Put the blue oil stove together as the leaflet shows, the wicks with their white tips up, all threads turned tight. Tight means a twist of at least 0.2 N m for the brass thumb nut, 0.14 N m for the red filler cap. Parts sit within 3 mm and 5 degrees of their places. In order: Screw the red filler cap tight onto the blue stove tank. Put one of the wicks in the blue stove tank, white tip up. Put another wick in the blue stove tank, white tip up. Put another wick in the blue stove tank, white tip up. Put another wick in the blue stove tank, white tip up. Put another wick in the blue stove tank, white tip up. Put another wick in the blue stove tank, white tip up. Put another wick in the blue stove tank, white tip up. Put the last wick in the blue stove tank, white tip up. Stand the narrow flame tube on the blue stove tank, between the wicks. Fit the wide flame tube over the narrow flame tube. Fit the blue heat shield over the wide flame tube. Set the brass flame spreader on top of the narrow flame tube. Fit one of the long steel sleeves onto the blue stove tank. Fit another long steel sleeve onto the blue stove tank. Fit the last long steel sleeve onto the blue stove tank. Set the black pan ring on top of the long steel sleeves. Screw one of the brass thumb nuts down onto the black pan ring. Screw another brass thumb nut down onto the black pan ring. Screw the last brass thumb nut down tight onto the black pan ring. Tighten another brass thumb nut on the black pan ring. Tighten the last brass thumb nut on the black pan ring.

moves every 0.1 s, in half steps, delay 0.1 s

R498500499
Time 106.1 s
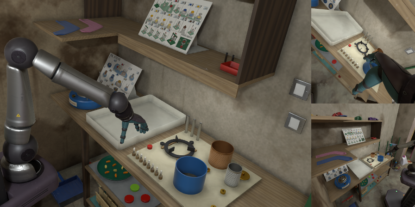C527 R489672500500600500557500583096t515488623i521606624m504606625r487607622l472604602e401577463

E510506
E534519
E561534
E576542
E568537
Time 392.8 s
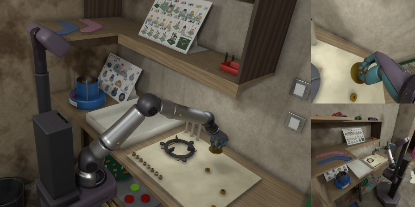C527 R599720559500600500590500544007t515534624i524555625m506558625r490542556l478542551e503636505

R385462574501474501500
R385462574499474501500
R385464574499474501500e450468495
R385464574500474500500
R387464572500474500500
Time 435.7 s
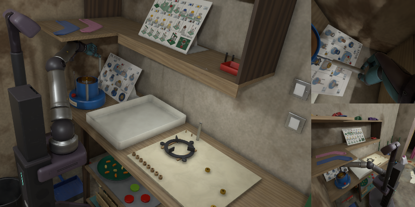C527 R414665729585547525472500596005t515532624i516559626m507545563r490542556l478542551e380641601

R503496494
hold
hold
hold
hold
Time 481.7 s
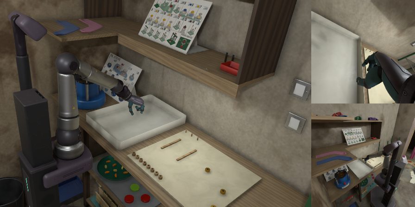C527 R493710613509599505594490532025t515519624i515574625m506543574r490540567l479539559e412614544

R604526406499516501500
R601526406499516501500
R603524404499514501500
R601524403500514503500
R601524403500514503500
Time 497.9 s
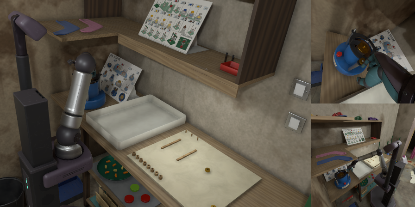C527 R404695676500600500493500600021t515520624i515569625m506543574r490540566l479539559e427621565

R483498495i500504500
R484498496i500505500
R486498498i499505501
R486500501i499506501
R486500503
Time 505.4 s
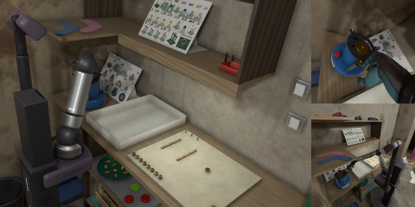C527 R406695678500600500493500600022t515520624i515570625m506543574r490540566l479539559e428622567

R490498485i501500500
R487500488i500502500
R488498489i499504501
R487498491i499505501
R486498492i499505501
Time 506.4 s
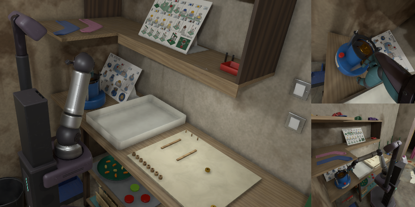C527 R400695675500600500493500600022t515520624i515570625m506544574r490540566l479539559e425620565

R489500506i500508501
R492500509
R492500512i500508501
R495498514
R498498514
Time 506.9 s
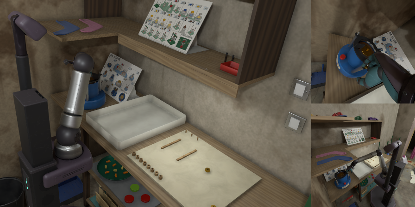C527 R397696677500600500493500600023t515520624i516573625m506544574r490540566l479539559e425621567

R502498513i499506500
R505498513
R506498514i498504500
R508498512i498502500
R510500510
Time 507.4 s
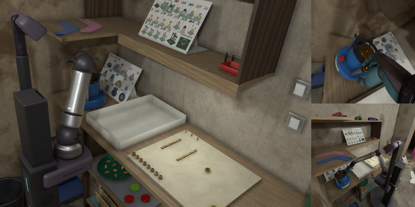C527 R397696680500600500492500600025t515520624i515577626m506544574r490540566l479539559e425622569

R513498509i498500500
R514498508i499500500
R516498507i499499500
R519498504i499498500
R520498502i499497499
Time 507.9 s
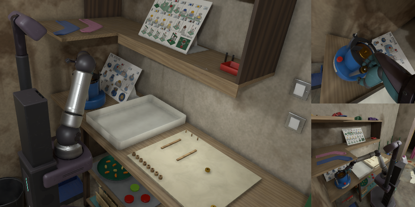C527 R399696683500600500492500600026t515520624i514578626m506544574r490540566l479539559e426623571

R520500499i500496499
R520500496i500495499
R518498495i500494500
R514498494
Ri500493499
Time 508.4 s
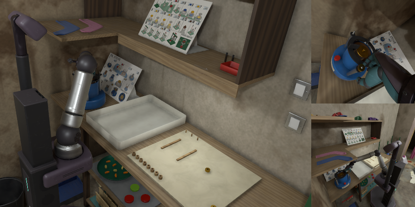C527 R403696683500600500493500600026t515520624i514578626m506544574r490540566l479539559e427624571

Ri501492499
hold
Ri501492499
Ri501491499
R503498494
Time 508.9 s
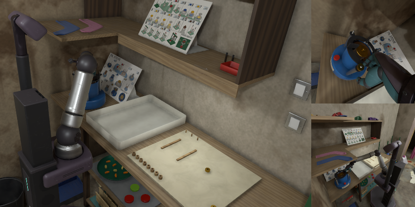C527 R403696683500600500493500600025t515520624i514576625m506544574r490540566l479539559e427624571

R505498491i501490499
R511498488i502490499
R511498485
R509498484i502490499
R506498481
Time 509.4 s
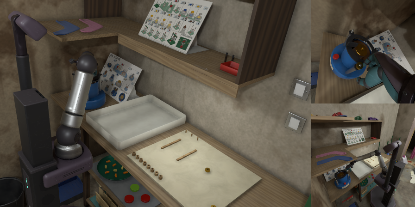C527 R405696682500600500493500600024t515520624i515574626m506544574r490540566l479539559e428623570

R504498481i501491498
R502498480
R498500482
R495500482i501497500
R495500482i501499500
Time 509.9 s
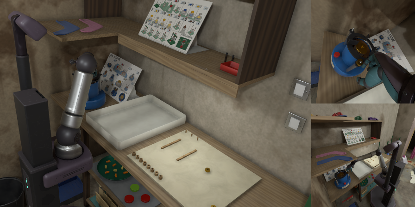C527 R406696679500600500493500600020t515520624i515567624m506544574r490540566l479539559e428622567

R492498485i500502501
R492498485i500503501
R490498488i499505501
R488498489i499505501
R487498491i500505501
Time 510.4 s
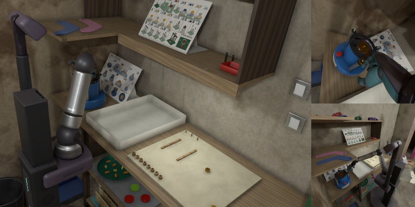C527 R404696676500600500493500600021t515520624i515570625m506544574r490540566l479539559e427621565

R484498493i500505500e503500500
R483500495
R481500496i500505500
R482500499i500506501
R483500501i500507501
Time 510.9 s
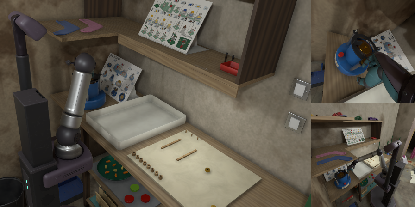C527 R401696675500600500493500600022t515520624i515570625m506544574r490540566l479539559e427621565

R487500505
R489500506i500507501
R489500509i500508501
R492498512
R495498514i499508500
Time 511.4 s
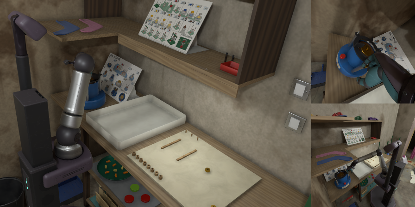C527 R398696676500600500493500600023t515520624i516572626m506544574r490540566l479539559e426621566

R498498514i499508500
R500498511
R503498511
R505498513i499504500
R508500512i499502500
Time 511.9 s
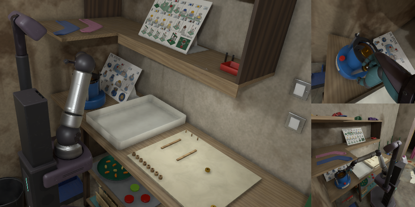C527 R397696679500600500493500600025t515520624i516578626m506544574r490540566l479539559e426622569

R509500511i499501500
R513498509i498500500
R514498508i498499500
R516498507i499498500
R517498505i499497500
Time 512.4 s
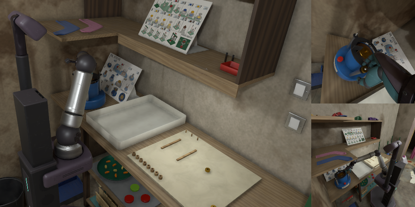C527 R399696682500600500492500600026t515520624i515578626m506544574r490540566l479539559e426623571

R517498502i499496500
R517498499
R517498497i500495499
R517498494i500494499
R517500491i501493499
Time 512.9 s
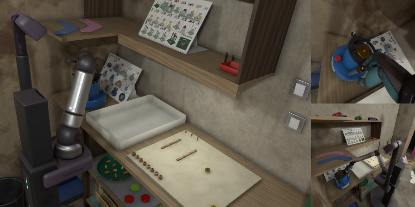C527 R402696683500600500493500600026t515520624i514577626m506544574r490540566l479539559e428624572

R515498490i501493499
R514498488i501492499
R511498485
R508498483i501492499
R506498481
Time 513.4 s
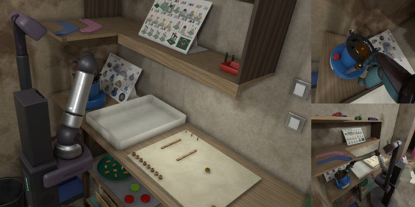C527 R405696682500600500493500600024t515520624i514575625m506544574r490540566l479539559e429623570

R504498481
R501498482i501494500
R498500482
R495500482
R494500483
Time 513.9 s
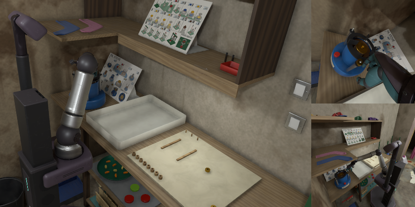C527 R406696679501600500493500600022t515520624i515571625m506544574r490540566l479539559e429622567

R491498483i501498500
R490498485i501501500
R488498486i500502500
R488498489i500503500
R487500491i500504500
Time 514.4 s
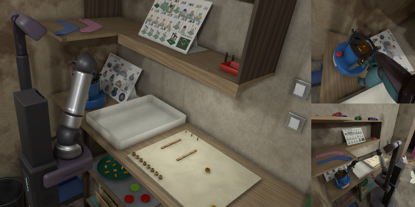C527 R404696676500600500493500600021t515520624i515569625m506544574r490540566l479539559e428621565

R484500493
R483498495i500504501
R481498496i500505501
R483498498i500506501
R485500502
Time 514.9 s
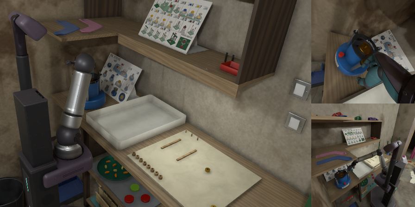C527 R401696675500600500493500600022t515520624i515570625m506544574r490540566l479539559e426621565

R486500506i500506501
R488500508i500507501
R489500509
R492500512i499508500
R495498512
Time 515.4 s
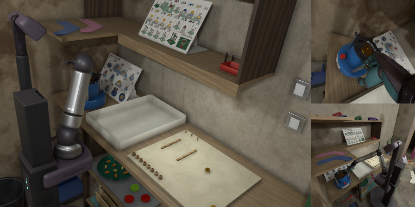C527 R398696676500600500493500600022t515520624i516571626m506544574r490540566l479539559e425621566

R496498513
R500498514i498507500
R505498513
R508498512
R508498512
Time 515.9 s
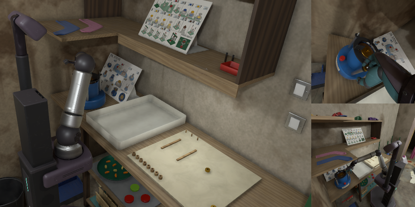C527 R397696679500600500492500600025t515520624i515576625m506544574r490540566l479539559e426622569

R512500511i499503501
R515500511i499502501
R516498509i499500500
R519498506i499499500
R520498505i499499500
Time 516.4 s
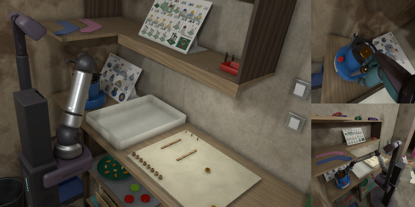C527 R398696682500600500492500600025t515520624i515577626m506544574r490540566l479539559e426623571

R523498502i499498500
R521500501i499497499
R520500496i499495499
R515498495i500494499
R515498492i501494499
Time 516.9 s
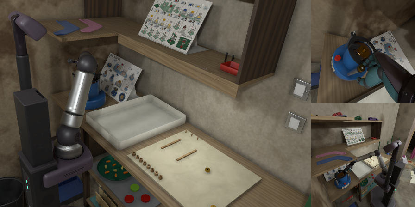C527 R402696683500600500493500600026t515520624i514578626m506544574r490540566l479539559e428624572

R517498488i501493499
R515498487i501492499
R511498485i501492500
R507500484
R505500483i501492500
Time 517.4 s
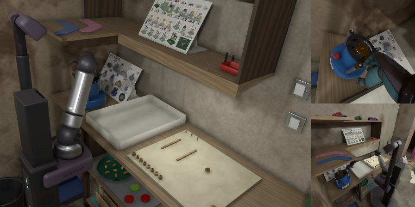C527 R405696682500600500493500600025t515520624i514576625m506544574r490540566l479539559e429623570

R504498481
R501498482
R498498482i501496499
R497500483i501497499
R494498483i501498499
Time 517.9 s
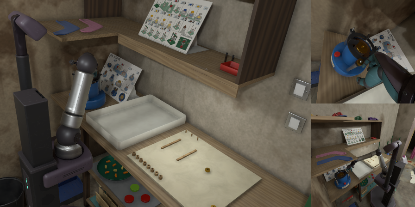C527 R406696678501600500493500600022t515520624i515570625m506544574r490540566l479539559e428622567

R491498483i501501500
R491498486
R490498488i500503501
R488500489i500504501
R487500491
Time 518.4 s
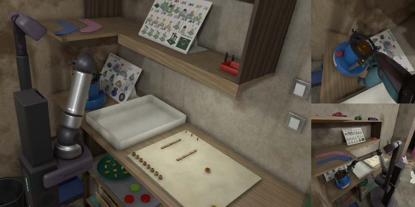C527 R404696676500600500493500600022t515520624i515570625m506544574r490540566l479539559e427621565

R484500493i500504500
R481498496i500504500
R483498498i500505500
R484498499i500506501
R486498501i500506501
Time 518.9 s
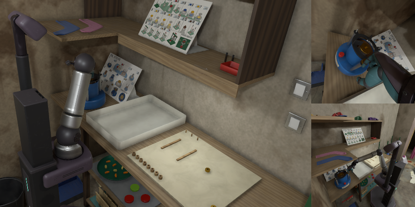C527 R401696675500600500493500600022t515520624i515571625m506544574r490540566l479539559e426621565

R486498503i500507501
R486500506
R488500508i499507501
R490498510i499507500
R495498512i499506500
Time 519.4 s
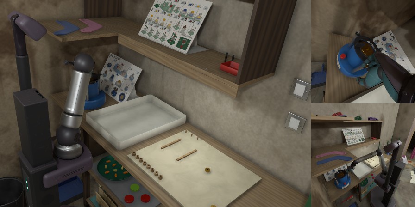C527 R398696676500600500493500600023t515520624i516573626m506544574r490540566l479539559e425621566

R496498513
R498498514
R502500513
R505498513i499501500
R506498511i499500500
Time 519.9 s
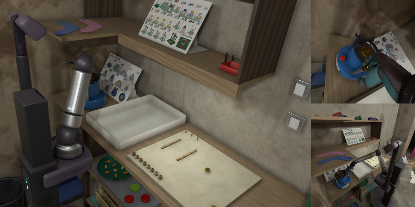C527 R397696679500600500493500600025t515520624i515578625m506544574r490540566l479539559e425622569

R508498512i499500500
R510498510
R513498509
R516498509
R519498509i498505501
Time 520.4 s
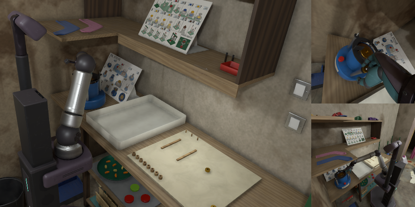C527 R397696681500600500492500600023t515520624i516572625m506544574r490540566l479539559e426623571

R501498496500500500500
R498498493
Ri497505500
R501500496
hold
hold
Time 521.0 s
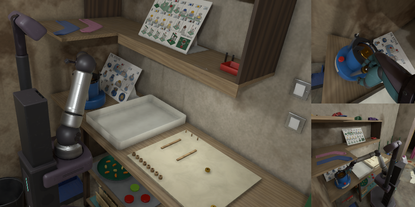C527 R397696681500600500492500600025t515520624i514576626m506544574r490540566l479539559e426623571

R504478498t500499500
R508458497i499502499
R529454489500504500500
R553466478500508500500i500498500
R584484463500512500500i501497500
R606496451500516500500
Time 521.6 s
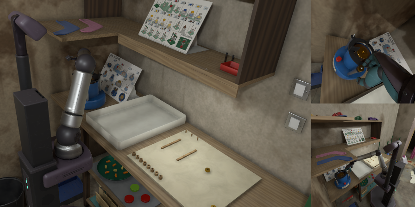C527 R402690680500600500494500600026t515519624i514577625m506544574r490540566l479539559e427622568

R620504439500520500500i501498500
R623508432500520500500
R622512428500522500500
R619514425500522500500
R619516422500524500500
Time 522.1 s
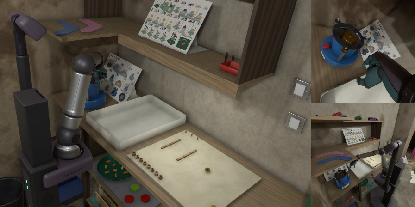C527 R426691668500600500507500600025t515519624i515575625m506544574r490540566l479539559e428618555

R616518419500526500500
R615520418500526500500
R612520415499526499500
R612520413499528499500
R610520411499528499500
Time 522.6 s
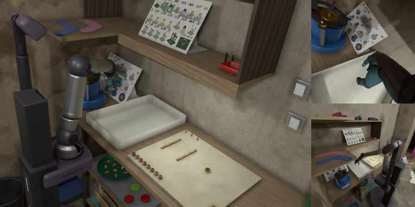C527 R451695652500600500526500597025t515519624i515574625m506544574r490540566l479539559e425615544

R609520410500530500500
R607522408500530500500
R606522407500530500500
R604524406500530500500
R601524403500530500500
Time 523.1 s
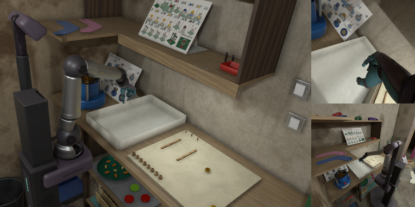C527 R474700633499600500546500589025t515519624i515574625m506544574r490540566l479539559e421614538

R601524403500532497500
R600524402499532499500
R598524400499532499500
R595524398500532500500
R594524396500532500500
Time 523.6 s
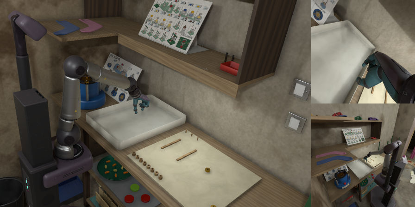C527 R496706613500600500565500576025t515519624i515574625m506544574r490540566l479539559e422614537

R592526395500532500500
R592526395499534499500
R590526395499534499500
R590526395499532499500
R588526394501532499500e548510487
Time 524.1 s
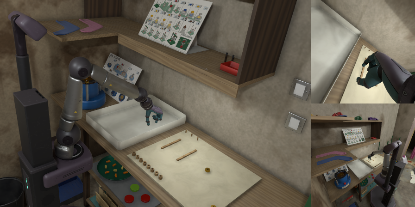C527 R516711591499600500582501558025t515519624i515574625m506544574r490540566l479539559e429615537

R588526391501532499500
R584526389500532500500
R582526388499532499500
R580526388499532499500
R581526387499532499500
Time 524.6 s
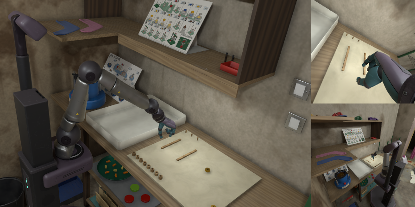C527 R535717568499600500593501537025t515519624i515574625m506544574r490540566l479539559e440618534

R579526385500530500500
R577528385500530500500
R575528384499530499500
R575528384499530499500
R572526384499528499500
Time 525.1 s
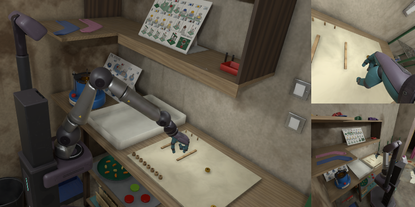C527 R553723544499600500599501515025t515519624i515574625m506544574r490540566l479539559e452623531

R571526383500528497500
R568526380500526497500
R566528379501526499500
R565528380500524500500
R564528379500524500500
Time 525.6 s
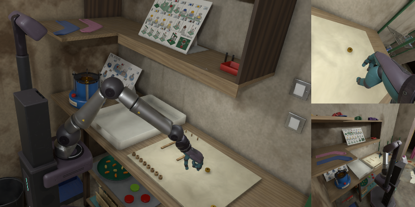C527 R568730518500600500600500494025t515519624i515574625m506544574r490540566l479539559e466632526

R561528379499524499500
R559528378499522499500
R558528376499522499500
R555528379499520499500
R544524394499516499500
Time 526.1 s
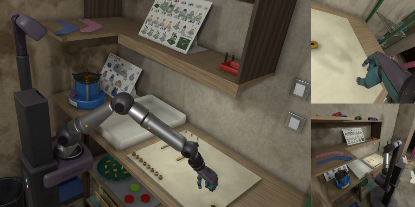C527 R582736492499600500597501477025t515519624i515574625m506544574r490540566l479539559e478646518

R531522417499512499500
R517526450
R506532476
R500524494501502499500
R499512501
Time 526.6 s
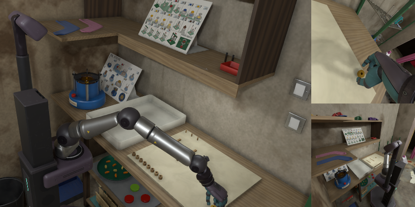C527 R589742476499600500595501469025t515519624i515574625m506544574r490540566l479539559e485659511

hold
hold
hold
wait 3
R496498504
hold
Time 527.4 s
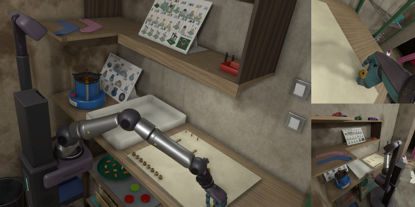C527 R589744476500600500595500469025t515519624i515575625m506544574r490540566l479539559e485660511

hold
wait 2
R496498496i500499500
R493498493499500499500
R490496490
R490496490
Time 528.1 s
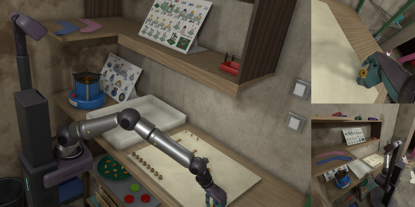C527 R589744476500600500595500469025t515519624i515574625m506544574r490540566l479539559e485659511

hold
hold
hold
Rt500505500i500495500
hold
Rt500505500i500495500
